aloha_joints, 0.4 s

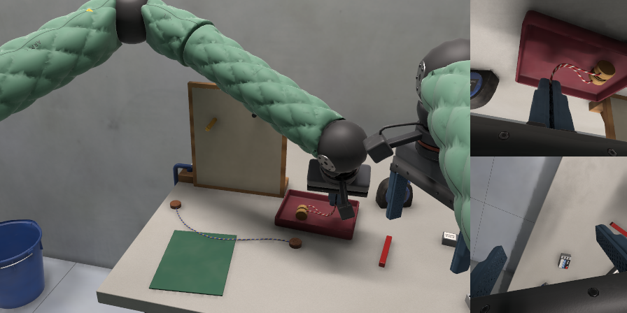R joints 104 39 -89 96 101 -98 58, 807 -157 203, 0 0 -100, 0 100 0, 110. L joints 112 26 -121 95 79 -85 122, 882 147 59, 32 44 -84, -81 59 0, 2. Torso joints 486. Camera 404 -519 565, 32 83 -45, 93 -37 -1
[1.961, 0.447, -2.104, 1.661, 1.379, -1.479, 2.127, 0.02, 1.810, 0.680, -1.557, 1.675, 1.766, -1.711, 1.009, 1.00, 0.486]

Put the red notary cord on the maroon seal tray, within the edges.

[1.932, 0.455, -2.117, 1.675, 1.361, -1.450, 2.152, 0.01, 1.810, 0.680, -1.557, 1.674, 1.766, -1.711, 1.008, 1.00, 0.486]
